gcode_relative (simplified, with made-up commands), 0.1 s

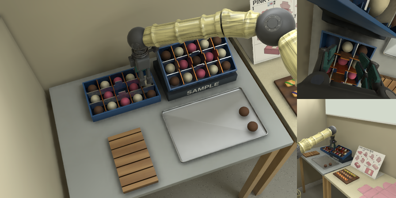R 951 -168 957, 0 0 -100, -88 47 -1, 66. Base. Camera 289 387 2100, 41 -35 -84, -72 -69 -6

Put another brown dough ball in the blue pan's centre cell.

G91 G1 X-1.8 Y-0.8 Z22.8 A0.0 B0.0 C0.4 S66.5
